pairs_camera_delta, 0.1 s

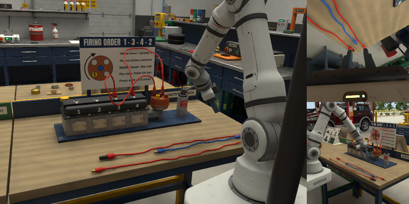R 273 25 1212, 48 72 50, -2 -56 82, 29. Base. Camera 559, 4 -95 -32

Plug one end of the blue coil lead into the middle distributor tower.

position x=+16 y=+22 z=+5 rotation rx=-2.4 ry=-2.7 rz=-8.9
